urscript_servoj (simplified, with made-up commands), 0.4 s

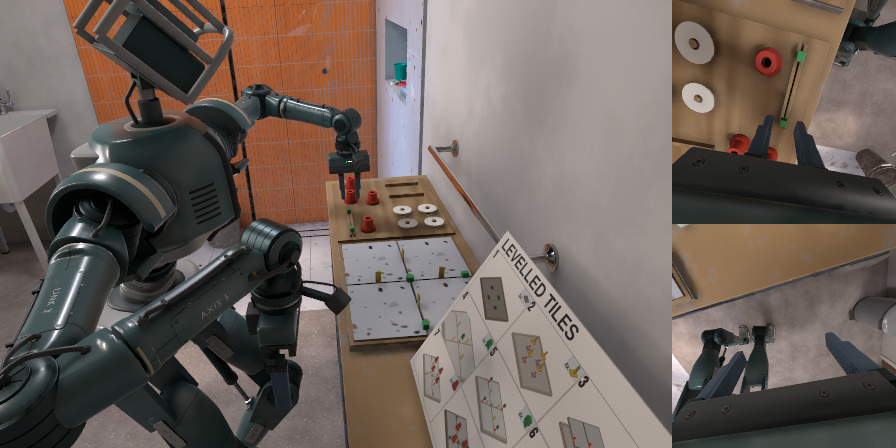R joints 65 75 -59 134 90 -99 48, 319 -286 129, -1 0 -100, 16 -99 0, 110. L joints 74 95 -80 120 88 -85 -52, 324 428 90, 1 1 -100, -98 -20 -1, 30. Torso joints 366. Base. Camera 494 -786 635, -16 87 -46, 99 15 -5
right: servoj([1.1279, 1.3068, -1.0263, 2.3310, 1.5750, -1.7337, 0.8349])
right: rq_move(0)
left: servoj([1.2937, 1.6523, -1.3887, 2.1019, 1.5331, -1.4759, -0.9162])
left: rq_move(186)
set_torso([0.366])
set_base([0.000, 0.000, 0.0000])

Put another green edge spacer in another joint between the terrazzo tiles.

left: servoj([1.2500, 1.7027, -1.4240, 2.0678, 1.5137, -1.4001, -0.9961])
set_base([0.000, 0.000, -0.0001])
